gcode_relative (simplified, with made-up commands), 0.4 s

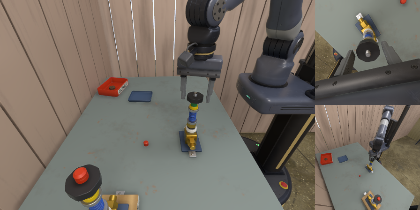R 468 302 197, -1 1 -100, 96 -28 -1, 62. Base. Camera 567 712 444, 4 -83 -56, -100 -2 -3

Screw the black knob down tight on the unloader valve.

G91 G1 X0.3 Y-0.2 Z-0.6 A-0.1 B-0.4 C47.8 S53.8
